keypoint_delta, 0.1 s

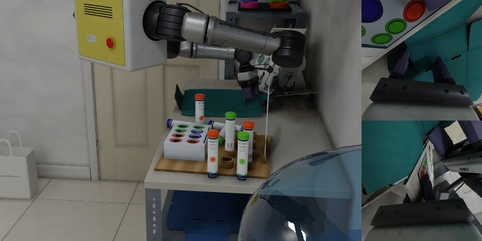R 393 563 2032, -1 25 97, -91 -41 10, 12. L 302 624 2073, 21 97 -15, -55 -1 -83, 55. Base. Camera 1528, 0 34 94, 100 0 0

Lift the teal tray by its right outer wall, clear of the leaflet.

R500500500514507498495500501 L494489504503501504498501497 B500500500
